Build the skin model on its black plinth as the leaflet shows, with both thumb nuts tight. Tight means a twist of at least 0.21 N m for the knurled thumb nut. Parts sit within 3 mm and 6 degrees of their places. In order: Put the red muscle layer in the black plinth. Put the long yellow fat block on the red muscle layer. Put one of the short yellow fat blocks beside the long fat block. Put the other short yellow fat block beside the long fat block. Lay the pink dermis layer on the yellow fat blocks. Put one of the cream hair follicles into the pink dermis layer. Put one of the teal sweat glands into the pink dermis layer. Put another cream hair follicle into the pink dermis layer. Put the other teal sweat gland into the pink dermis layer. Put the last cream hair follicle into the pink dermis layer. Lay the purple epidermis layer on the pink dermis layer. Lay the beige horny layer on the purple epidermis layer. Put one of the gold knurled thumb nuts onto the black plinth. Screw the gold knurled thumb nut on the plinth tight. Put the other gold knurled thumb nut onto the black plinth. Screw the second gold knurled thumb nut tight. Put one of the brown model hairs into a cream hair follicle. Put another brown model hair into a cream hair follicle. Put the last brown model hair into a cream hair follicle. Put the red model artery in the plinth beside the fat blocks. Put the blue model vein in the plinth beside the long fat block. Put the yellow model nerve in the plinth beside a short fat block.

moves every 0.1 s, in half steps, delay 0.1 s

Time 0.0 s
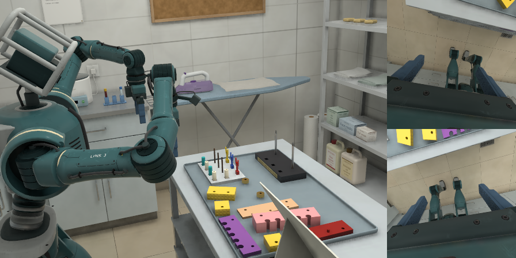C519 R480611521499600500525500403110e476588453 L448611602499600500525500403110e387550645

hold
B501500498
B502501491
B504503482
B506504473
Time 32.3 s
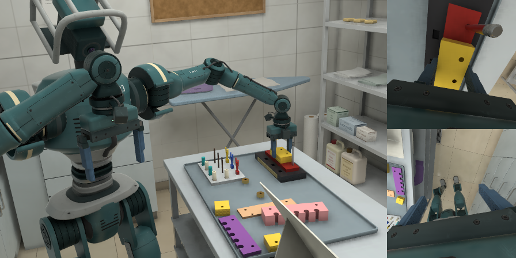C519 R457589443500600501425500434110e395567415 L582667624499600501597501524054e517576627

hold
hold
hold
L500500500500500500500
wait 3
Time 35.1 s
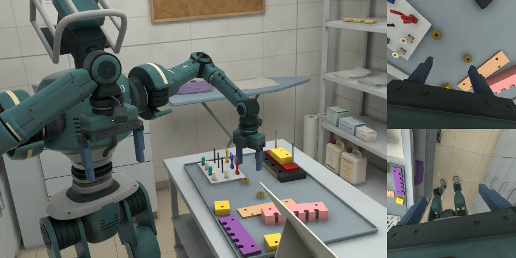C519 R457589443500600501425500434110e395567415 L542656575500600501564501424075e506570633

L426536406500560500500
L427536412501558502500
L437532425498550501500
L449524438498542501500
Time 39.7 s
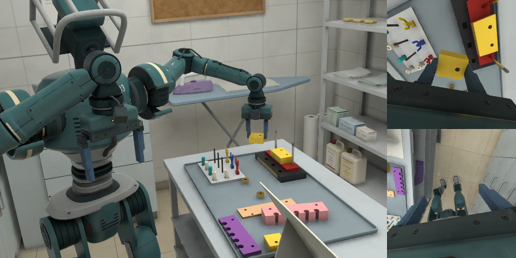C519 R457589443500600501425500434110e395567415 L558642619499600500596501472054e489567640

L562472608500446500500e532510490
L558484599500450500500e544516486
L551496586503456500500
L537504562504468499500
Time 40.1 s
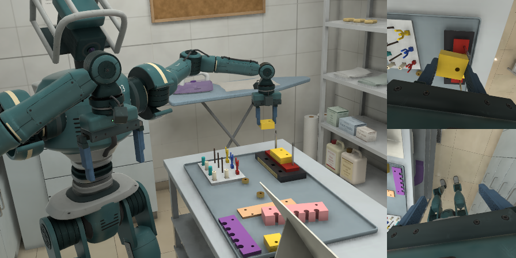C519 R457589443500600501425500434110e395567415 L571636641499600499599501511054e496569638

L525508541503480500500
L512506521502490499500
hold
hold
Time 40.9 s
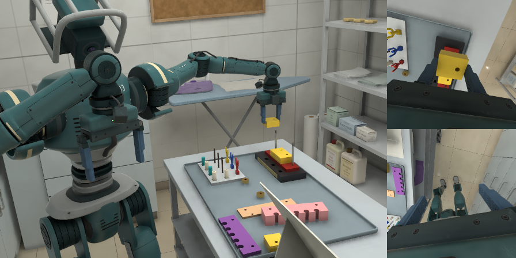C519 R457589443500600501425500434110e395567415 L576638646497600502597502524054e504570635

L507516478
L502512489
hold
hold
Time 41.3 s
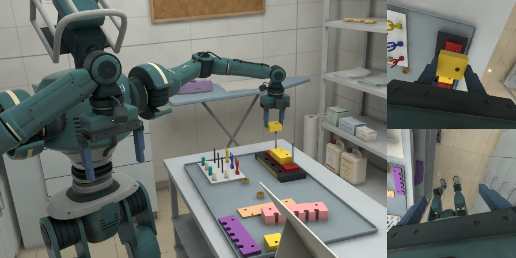C519 R457589443500600501425500434110e395567415 L578640642494600504597505524054e507570633

hold
L500502500
L501504502
L501506502
L500508500
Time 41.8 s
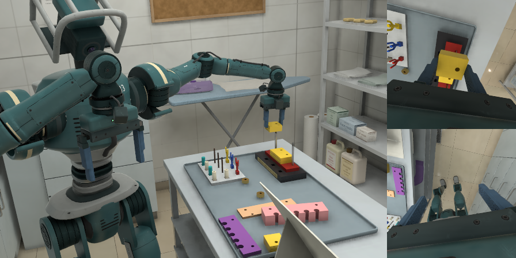C519 R457589443500600501425500434110e395567415 L578641642494600504597504524054e508570633

L500508500
L500510500
L500510500
L502510499
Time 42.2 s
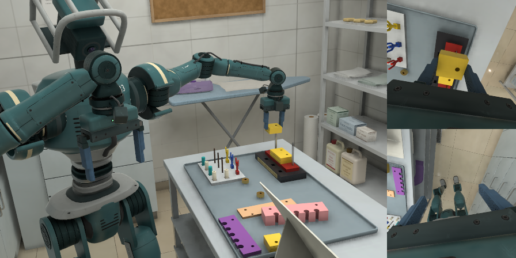C519 R457589443500600501425500434110e395567415 L578643642494600503597505524054e508571633

L502508499
L502508499
L500508500
L500508500
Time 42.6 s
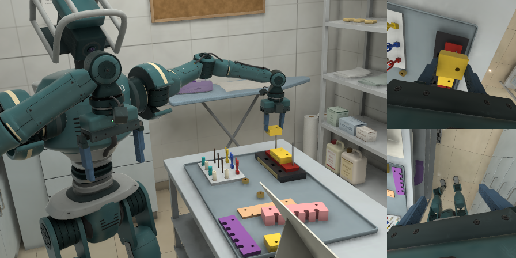C519 R457589443500600501425500434110e395567415 L578645642494600504597505524054e509571632

L500508500498502497500
L498508501497502492500
L498508501496500491500
L498506501
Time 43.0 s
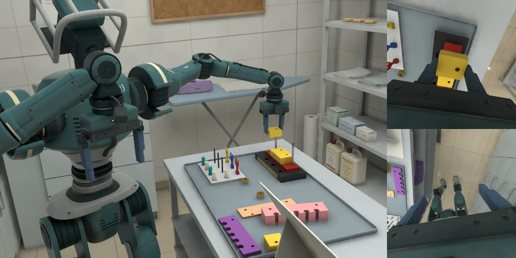C519 R457589443500600501425500434110e395567415 L578647642498600502597501523054e507571633

L498502501498500497500
hold
hold
L500512500
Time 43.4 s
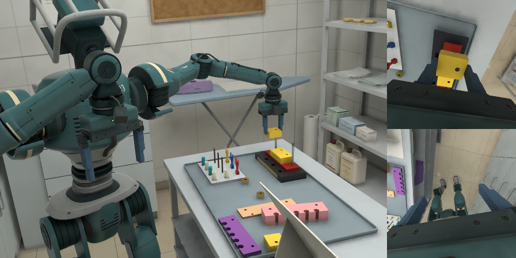C519 R457589443500600501425500434110e395567415 L577648642500600500597500523054e505572634

L500526500
L502540499
L502548499
L500550500
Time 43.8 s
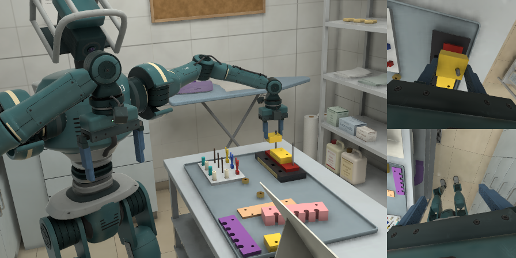C519 R457589443500600501425500434110e395567415 L577654642500600500597500523054e507573633

L500546500
L501538502
L501528502
L500518500
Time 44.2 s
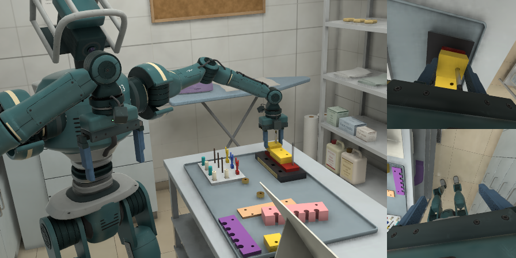C519 R457589443500600501425500434110e395567415 L577664642500600500597500523054e511575631

L500514500
L500508500
hold
hold
L500504500500500500515
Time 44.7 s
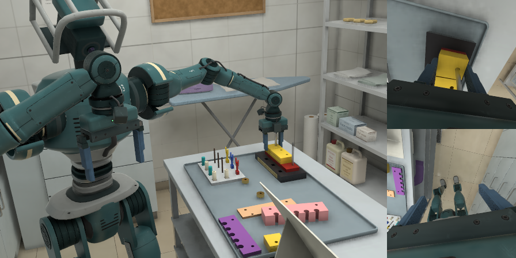C519 R457589443500600501425500434110e395567415 L577666642500600500597500523054e512576630

L500504500500500500512
hold
L500498500
L500486500
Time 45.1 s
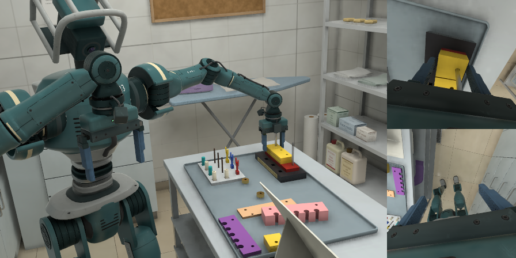C519 R457589443500600501425500434110e395567415 L577667642500600500597500523066e512576630

L500464500
L498442501
L497422500e471486518
L497414495
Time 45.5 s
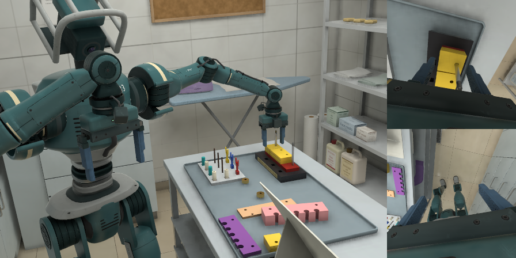C519 R457589443500600501425500434110e395567415 L577659642500600500597500523066e509574632

L497414485
L492436461501516502460
L488470428501540502460
L483498400500560500460
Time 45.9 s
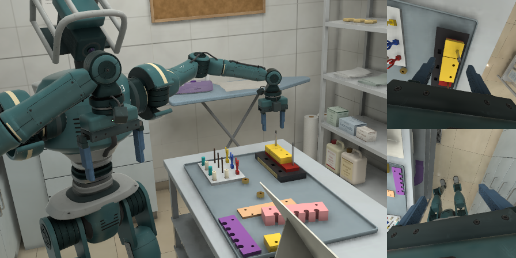C519 R457589443500600501425500434110e395567415 L576642638500600501598500519066e503570635

L480516386500572500461
L478524376498578501500
L477526374498578501500
L478524376500578500500e525510487
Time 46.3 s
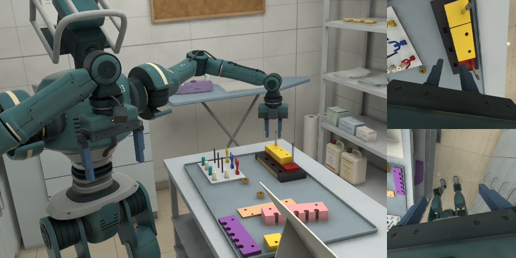C519 R457589443500600501425500434110e395567415 L572644614500600501595500468031e503569635

L478524373500578500500e538518481
L478524376498576501500
L477524374498578501500
L476526377500578500500
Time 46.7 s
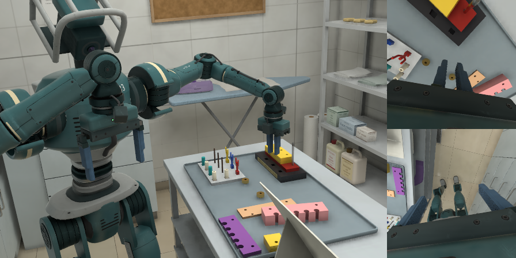C519 R457589443500600501425500434110e395566415 L567649586501600500561500420019e511572631

L478524376500576500500
L478524376500576500500
L477524374498578501500
L478524376498578501500
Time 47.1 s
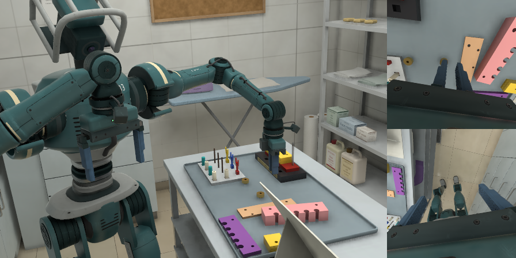C519 R457589443500600501425500434110e395566415 L562655559500600500506500400019e525575619

L478524376500578500500
L479524377500576500500
L478522376500576500500
L477524374499578498500
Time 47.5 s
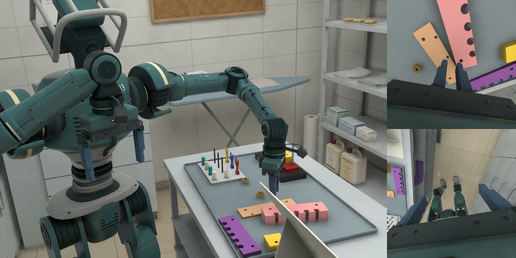C519 R457589443500600501425500434110e395566415 L557660532499600500449500414019e537582601

L475524375499578498500e530524388
L477522384500572500500
L483516400500562500500
L486514422500550500500
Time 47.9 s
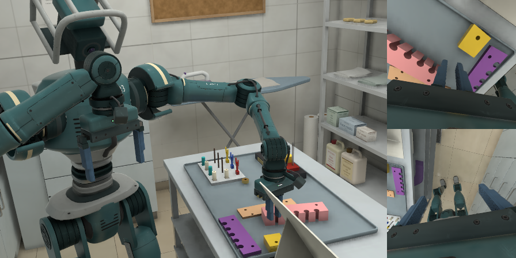C519 R457589442500600501425500434110e395567415 L552666505500600501410500456019e544588576

L490512448498534501500
L494506467497520500500
L498502487499508498500
hold
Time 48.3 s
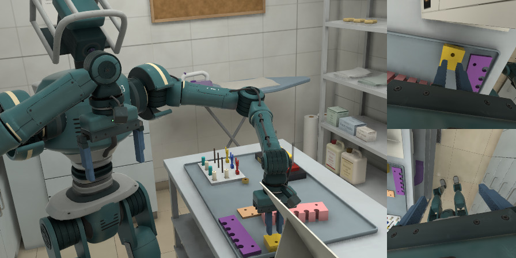C519 R457589443500600501425500434110e395567415 L550668493499600500402499483019e544590564

hold
hold
L503514500500500500500
L504526502500502500500
L502526503
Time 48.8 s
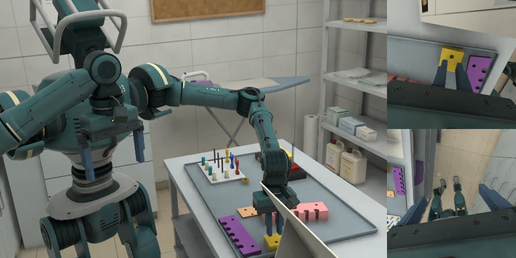C519 R457589443500600501425500434110e395567415 L550669492500600500401500483019e544591563

L501520502
L500518500
L500516500
L500518500
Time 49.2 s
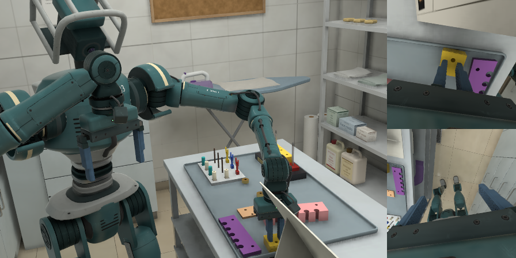C519 R457589443500600501425500434110e395567415 L550673493500600500401500484019e544593563

L500518503
L499518508
L497518517
L496518525
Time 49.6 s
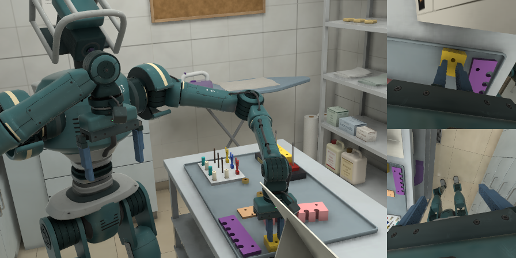C519 R457589443500600501425500434110e395567415 L550673493500600500401500484019e544593563

L494520533
L495520531
L495518528
L496506522
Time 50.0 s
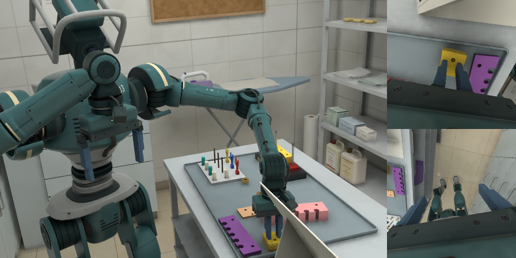C519 R457589443500600501425500434110e395567415 L550673496500600499401500484019e544592567

L498494514501494502540
L499490506500472500540e502488506
L500490500500450500540
L499492498500436500540
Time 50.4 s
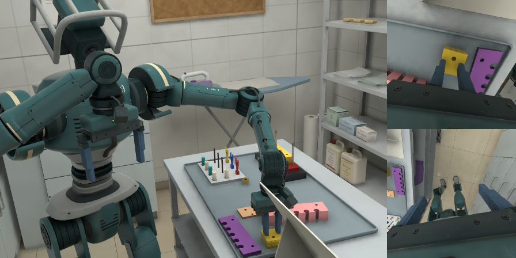C519 R457589443500600501425500434110e395567415 L549672499500600500403500475030e544591570

L502494499500426500536
L502494499500422500500
L499494498500420500500
L499494498501420502500e500498497
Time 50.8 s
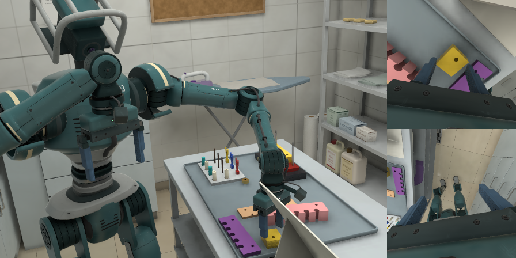C519 R457589443500600501425500434110e395567415 L549671499500600500429500430066e544592570

L500494500501420502500
L502494499500422500500
L500496500500426500500
L499496498500438500500
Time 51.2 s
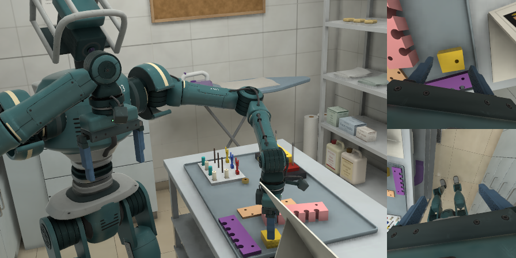C519 R457589443500600501425500434110e395567415 L549670499499600500474500403075e544592570

L500498500500456500500
L500500500500476500500
L500500500
hold
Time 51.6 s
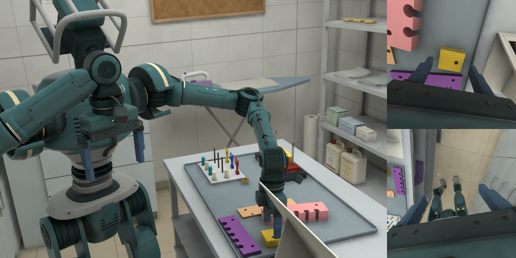C519 R457589443500600501425500434110e395567415 L549669499500600500515500401075e544592570

hold
L500516500
L498530501
L498536501e499508491
